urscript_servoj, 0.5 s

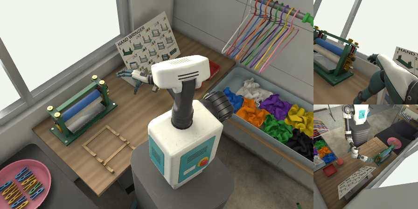R joints 22 10 84 78 -52 -51, 605 -100 97, 39 63 -67, 62 37 70, 96, tips 15 -23 117, 21 116 118, 4 116 120, -12 116 117, -28 112 96. Torso joints 364. Base. Camera -380 344 1255, 52 -34 -78, -55 -83 0
servoj([0.3849, 0.1695, 1.4711, 1.3653, -0.9109, -0.8891])
rq_move(0)
set_thumb([0.015, -0.023, 0.117])
set_index([0.021, 0.116, 0.118])
set_middle([0.004, 0.116, 0.120])
set_ring([-0.012, 0.116, 0.117])
set_little([-0.028, 0.112, 0.096])
set_torso([0.364])
set_base([0.000, 0.000, 0.0000])

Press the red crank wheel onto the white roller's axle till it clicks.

servoj([0.1801, 0.2628, 1.8605, 0.6587, -0.9632, -0.5009])
set_thumb([0.015, -0.022, 0.118])
set_index([0.021, 0.113, 0.120])
set_middle([0.004, 0.112, 0.121])
set_ring([-0.012, 0.114, 0.118])
set_little([-0.028, 0.111, 0.097])
set_base([0.000, 0.000, 0.0007])
